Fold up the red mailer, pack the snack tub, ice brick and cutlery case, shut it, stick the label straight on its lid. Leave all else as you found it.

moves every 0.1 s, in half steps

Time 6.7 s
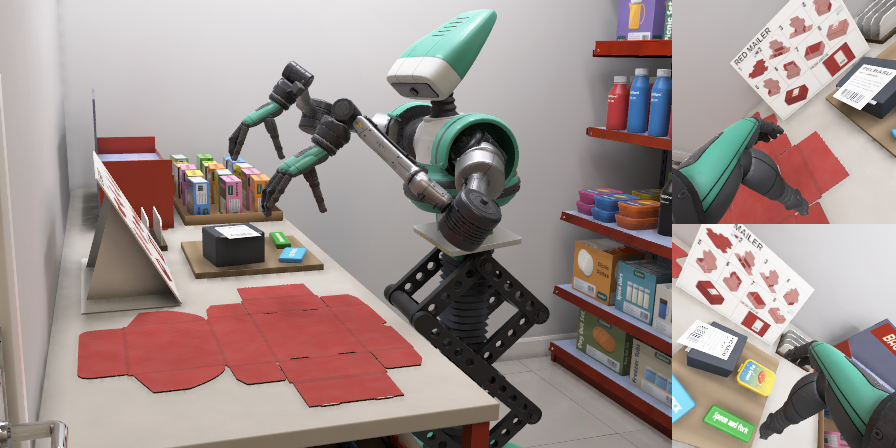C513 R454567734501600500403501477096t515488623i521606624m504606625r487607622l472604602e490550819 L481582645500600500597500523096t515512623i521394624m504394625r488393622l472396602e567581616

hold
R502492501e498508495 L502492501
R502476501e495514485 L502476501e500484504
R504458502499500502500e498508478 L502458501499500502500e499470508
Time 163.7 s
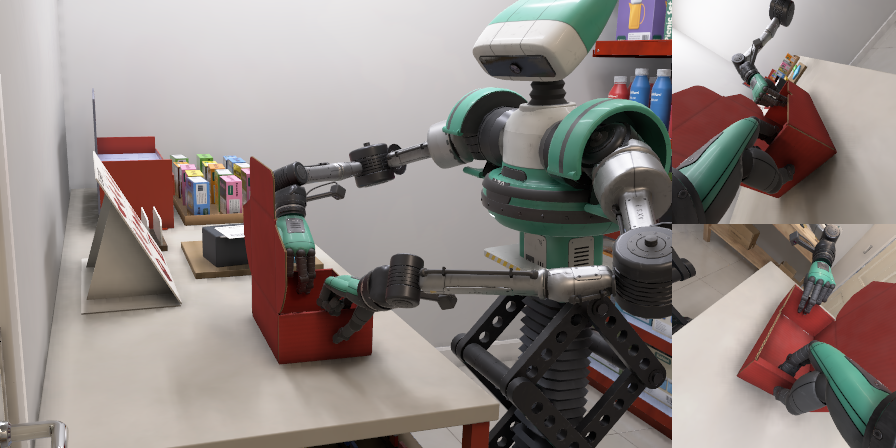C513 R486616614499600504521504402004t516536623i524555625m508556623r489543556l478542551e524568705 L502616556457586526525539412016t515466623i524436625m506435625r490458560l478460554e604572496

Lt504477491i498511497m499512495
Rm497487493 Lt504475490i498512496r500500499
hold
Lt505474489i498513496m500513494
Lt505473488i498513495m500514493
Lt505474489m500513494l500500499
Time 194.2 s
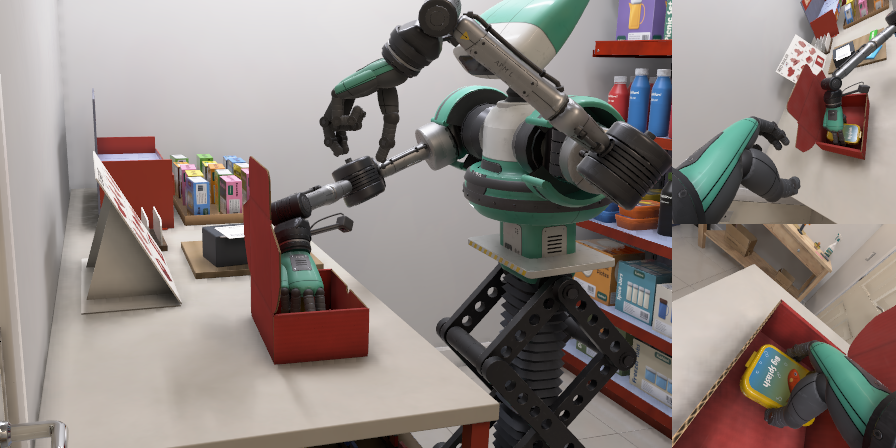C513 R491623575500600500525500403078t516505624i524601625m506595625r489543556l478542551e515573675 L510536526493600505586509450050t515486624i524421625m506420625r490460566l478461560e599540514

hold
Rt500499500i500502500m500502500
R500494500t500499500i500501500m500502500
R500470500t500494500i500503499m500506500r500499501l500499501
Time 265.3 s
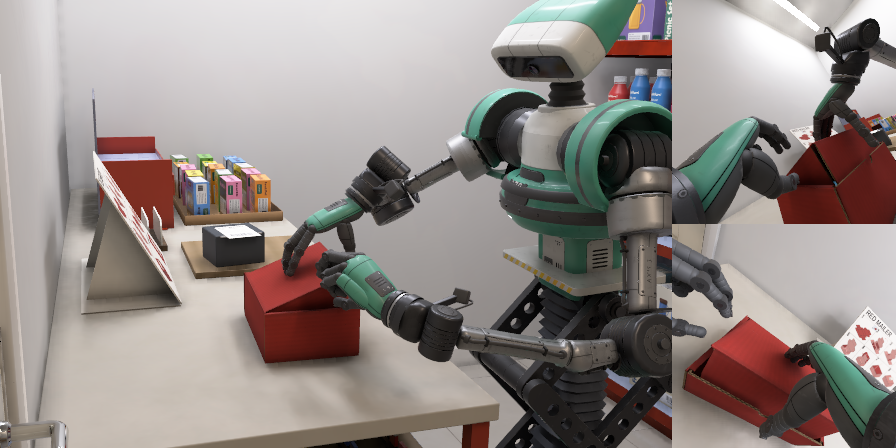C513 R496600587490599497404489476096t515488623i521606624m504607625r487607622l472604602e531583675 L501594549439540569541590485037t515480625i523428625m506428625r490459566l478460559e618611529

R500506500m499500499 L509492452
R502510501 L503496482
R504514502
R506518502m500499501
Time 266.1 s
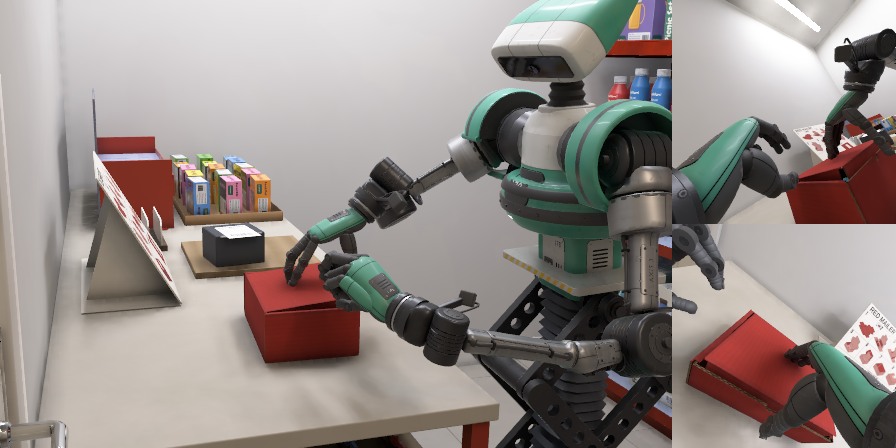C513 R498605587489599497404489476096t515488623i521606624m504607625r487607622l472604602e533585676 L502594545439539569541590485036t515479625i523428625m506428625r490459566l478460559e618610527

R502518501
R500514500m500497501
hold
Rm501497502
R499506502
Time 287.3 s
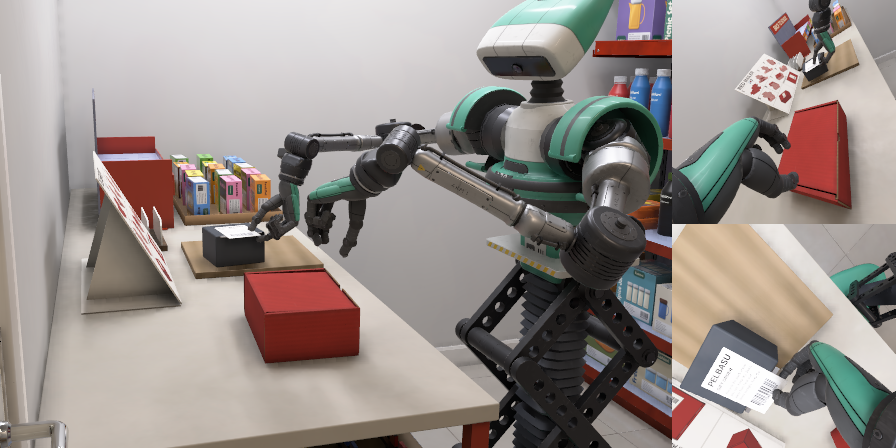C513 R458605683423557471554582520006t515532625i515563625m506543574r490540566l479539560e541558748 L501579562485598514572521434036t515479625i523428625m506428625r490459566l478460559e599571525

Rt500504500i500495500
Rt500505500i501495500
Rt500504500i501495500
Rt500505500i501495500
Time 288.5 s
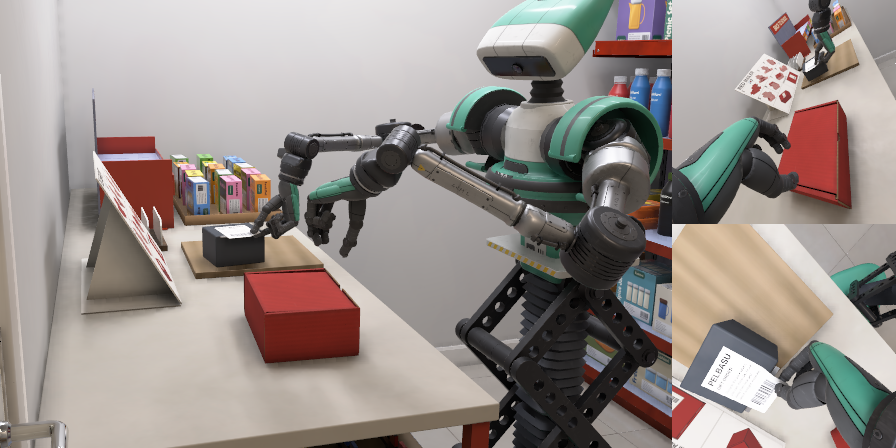C513 R458605683423557471554582520000t515541624i517551625m506544570r490540562l479539556e540558748 L501579562485598514572521434036t515479625i523428625m506428625r490459566l478460559e599571525

Rm500500497r500500497
Rm500500497r500500497l500500498
R502496501m500500497r500501497l500500498
R502490501
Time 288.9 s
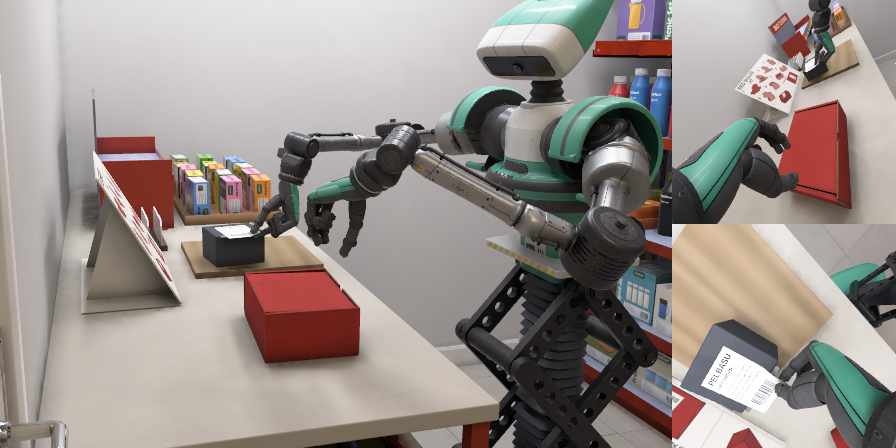C513 R458605683423557471554582520000t515541624i517551625m506544566r490540559l479540553e540558748 L501580562485598514572521434036t515479625i523428625m506428625r490459566l478460559e599571525

R501484503m500500497r500501498l500501498
R501478503
R500470504
R500464506m500501499r499501499l500501499
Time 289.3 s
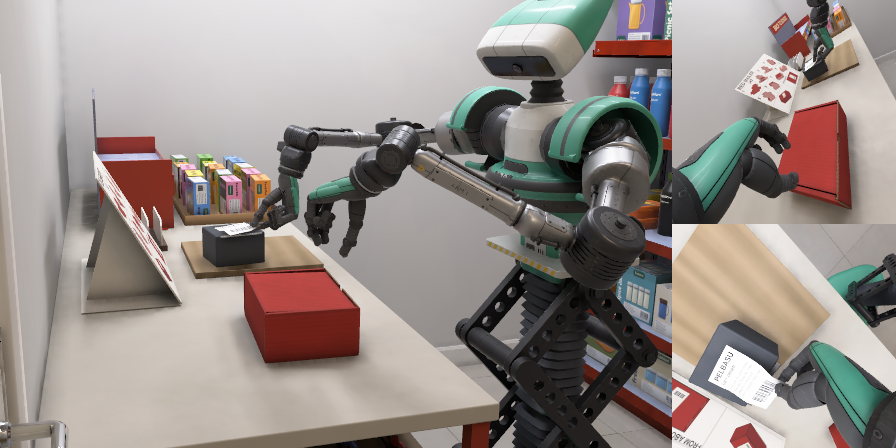C513 R458601684423558472554582520000t515541624i517551625m506544564r491541557l479541552e540557748 L501579562485598514572521434036t515479625i523428625m506428625r490459566l478460559e598571525

R500454504
R499448502
R503440493t503520491r500502499
R511432479
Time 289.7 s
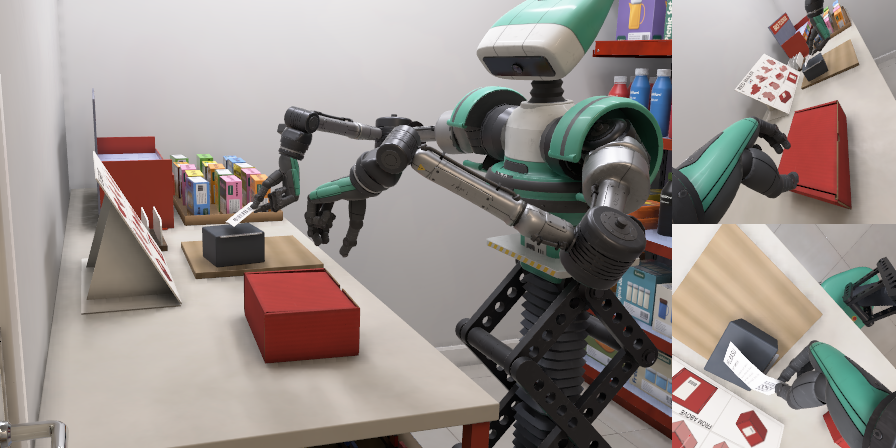C513 R458590684423558471554582520000t515541624i517551625m506545563r490542556l478542551e540555747 L501579563485598514572521434036t515479625i523428625m506428625r490459566l478460559e599571525

R523440453
R537460426
R546480409e466502462
R548488405
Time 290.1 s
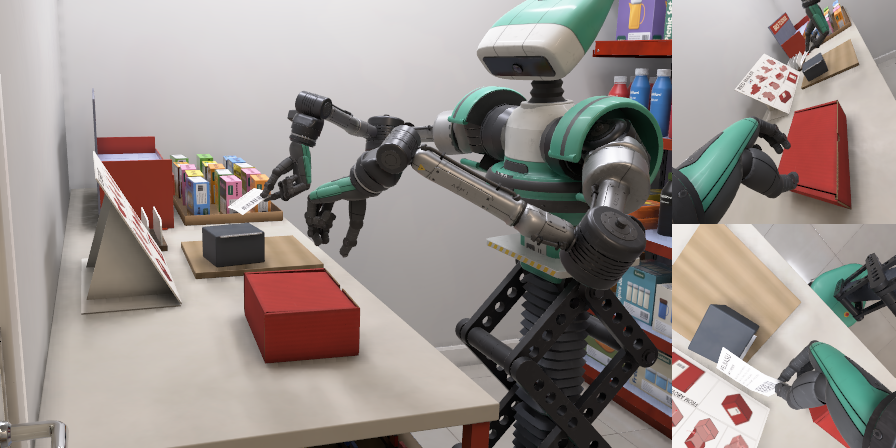C513 R466581668423557472554582520000t515542624i517551625m506545563r490543556l478542551e534555741 L501579562485598514572521434036t515479625i523428625m506428625r490459566l478460559e599571525

R545492411
R542494420
R529496445
R514498476
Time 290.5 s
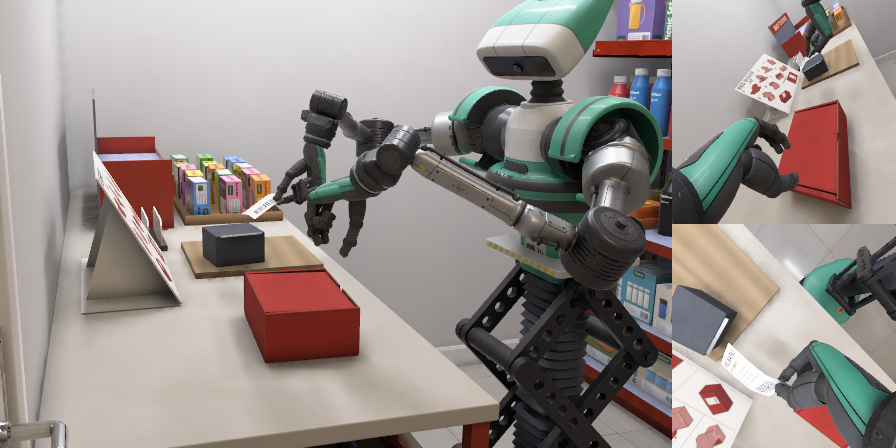C513 R473580654423557472554582520000t515542624i517551625m506545563r490543556l478542551e527556732 L501579562485598514572521434036t515479625i523428625m506428625r490459566l478460559e598571525

hold
hold
hold
hold
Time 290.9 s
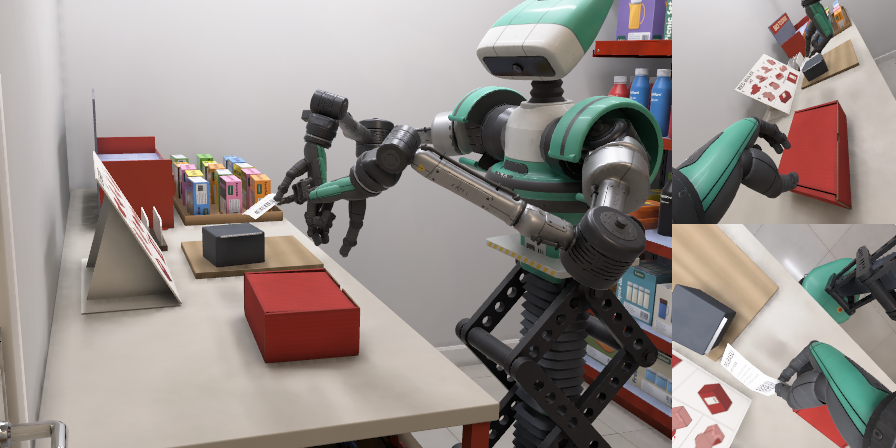C513 R474580654423557472554582520000t515542624i517551625m506545563r490543556l478542551e527556732 L501579563485598514572521434036t515479625i523428625m506428625r490459566l478460559e598571525

B501501499
B505509496
B512523491
B520537486
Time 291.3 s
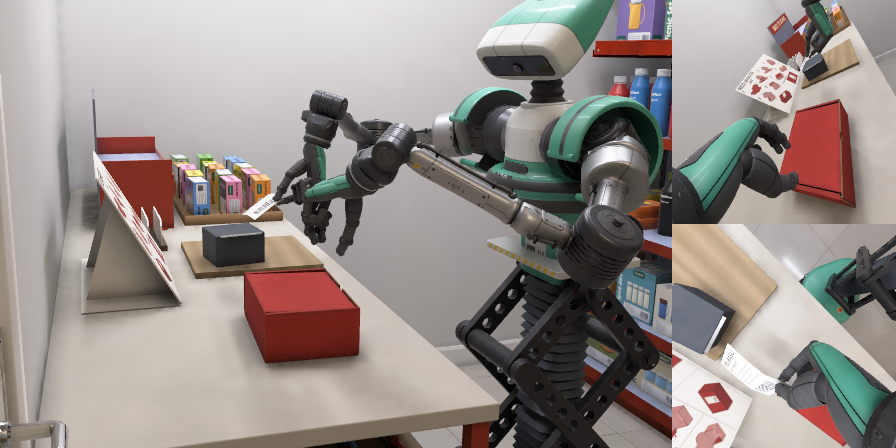C513 R473580652423557472554582518000t515542624i517551625m506545563r490543556l478542551e527556728 L499579560485598513571520433036t515479625i523428625m506428625r490459566l478460559e596571521

B525545483
B526547482
B523541484
B517530488
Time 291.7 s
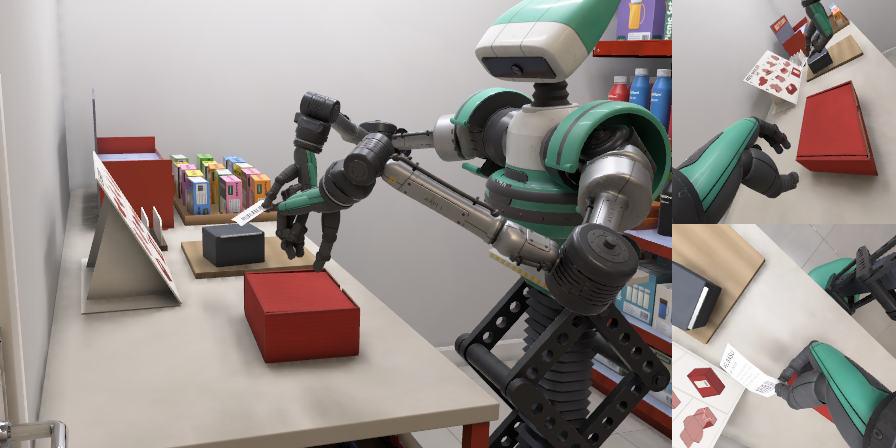C513 R468580634422558477555582517000t515542624i517551625m506545563r490543556l478542551e527556712 L490580541486598516568521430036t515479625i523428625m506428625r490459566l478460559e586571501

B508514494
hold
hold
hold
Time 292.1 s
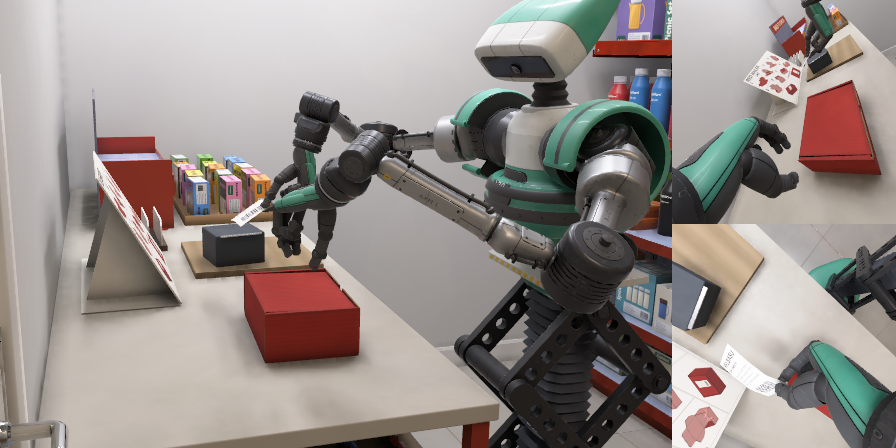C513 R469580636421557477555582516000t515542624i517551625m506545563r490543556l478542551e527556709 L489579543486598515567521429036t515479625i523428625m506428625r490459566l478460559e584571498

hold
hold
hold
hold
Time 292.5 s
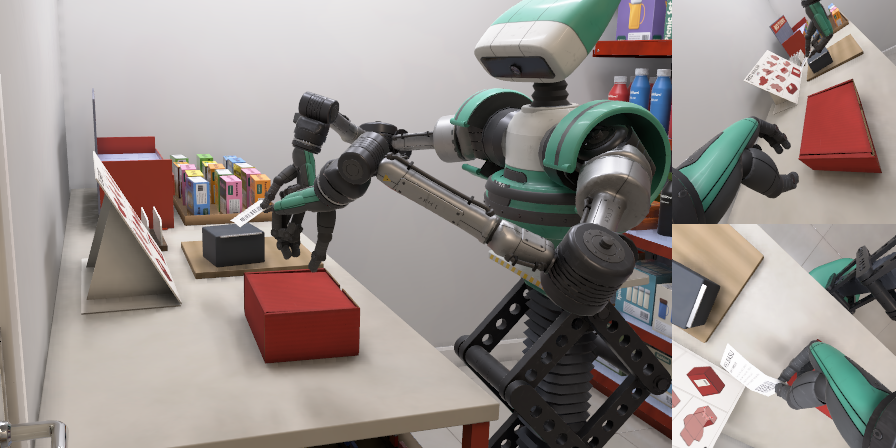C513 R468580634421558477555582516000t515542624i517551625m506545563r490543556l478542551e527556709 L489580541486598515567521429036t515479625i523428625m506428625r490459566l478460559e584571498

hold
hold
hold
R503500493500516500500 Lt500495500i501505500m500504501
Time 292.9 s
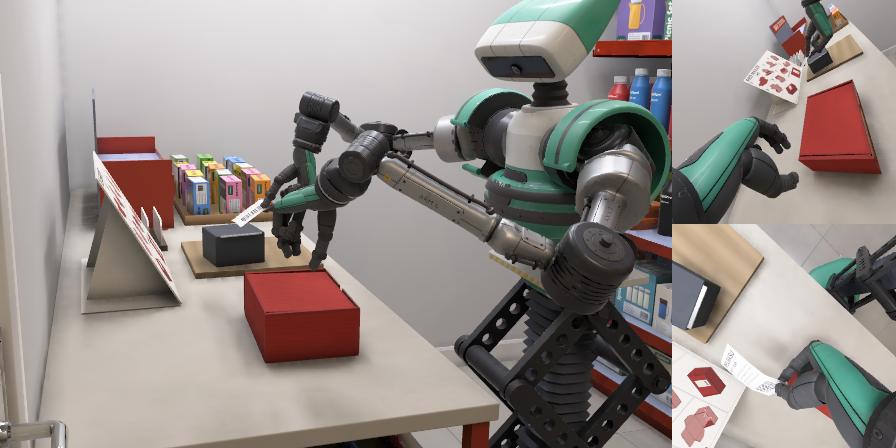C513 R468580635421557478555582516000t515542624i517551625m506545563r490543556l478542551e527556709 L489579542486598515567521429035t515479625i523429625m506428625r490459566l478460559e584571498

R508502486497532501500 Lt500494500
R510502480497544501500 Li500506500m500505500
R512504477497552501500 Lt500495500i500506500m500506500
R512504475497558501500t504520492i503482492e473498450 Lt500495500i500506500m500506500
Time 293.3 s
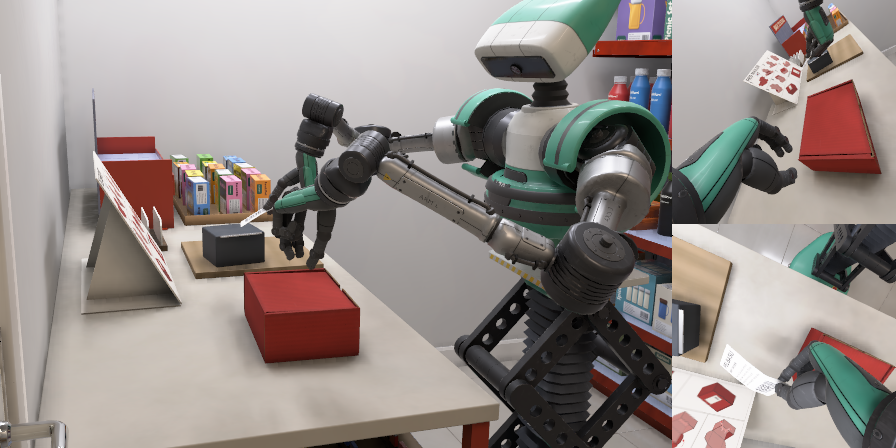C513 R470580632418557500557582499000t515542624i517551625m506545563r490543556l478542551e523557702 L489579542486598515567521429023t515472625i524435626m506434626r490459566l478460559e584571498

R512502475497558501500e474482453 Lt500495500i500506500m500505500
R512502477497558501500e475470455 Lt500495500i500506500m500506500
R510504476497558501500e477464456 Lt500495500i500506500m500506500
R510504476497556501500i502481491e480462455 Lt500495500i500506500m500506500
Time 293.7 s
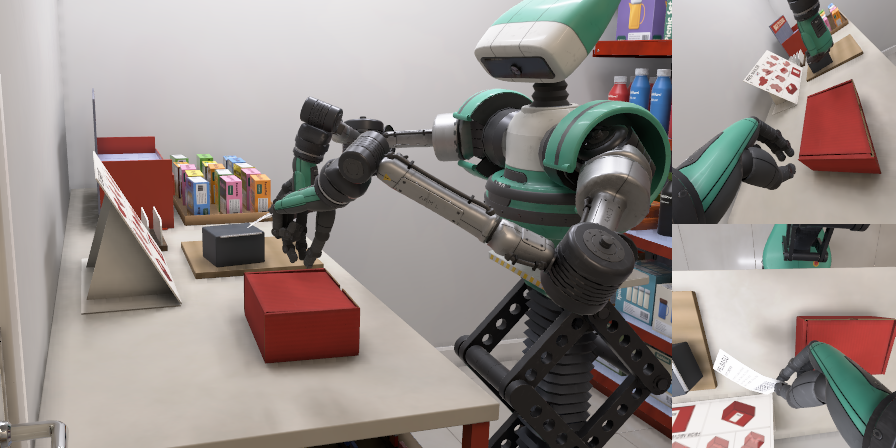C513 R473581628426556537549583472000t516542624i519551625m506545563r490543556l478542551e518552692 L489580542486598515567521429007t516465625i524444626m506442626r490459566l478460559e584572498

R510502476497556501500e483460456 Lt499495500i500506500m500506500
R509504478497558501500e486460455 Lt499494500m500506500
R507504477497558503500e489460454 Lt500494499
R507502477498558504500e491460453 Li499503499m500503499
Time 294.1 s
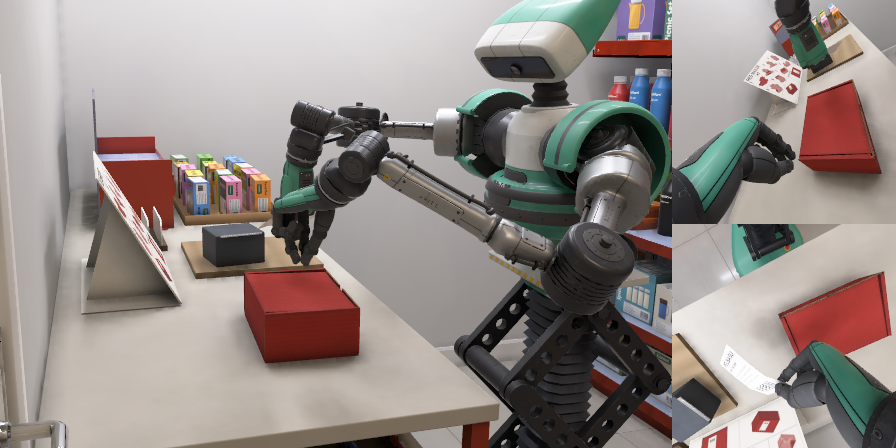C513 R475582624446556563532583454000t515542624i517551625m506545563r490543556l478542551e515544682 L489579542486598515567521429000t515459625i524449626m506449626r490459566l478460559e584572498

R507502479499558502500e494460452 Lt501491497i498505498m500505497r500500498l501500499
R506504481499556502500e497462455 Lt502484493i497509496m500508495r500500497l501500497
R504504480498556504500e500464459 Lt501491497i499505498m500504498r500500497
R506504481498558504500e500474459 Lt500497499i500502499m500501499r500500497l501500498
